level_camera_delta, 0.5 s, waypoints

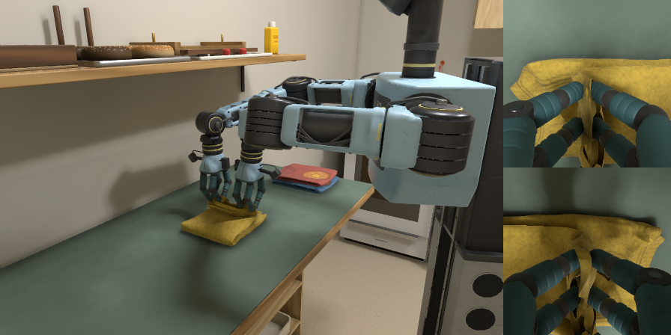R -108 439 1048, 5 100 -3, 53 0 85, 1, tips 19 -9 132, 19 8 131, -19 6 129, -19 -11 129. L -13 440 990, -7 100 4, -53 0 -85, 1, tips 18 7 132, 19 -10 131, -19 -9 133, -19 8 133. Base. Camera 1315, 0 32 95, 100 1 0

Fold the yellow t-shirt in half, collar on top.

R518532527500500500499t500529481i500462469m500467475r500534477 L518532526500500500499t501471481i500538471m500541467r500458466 B500500500
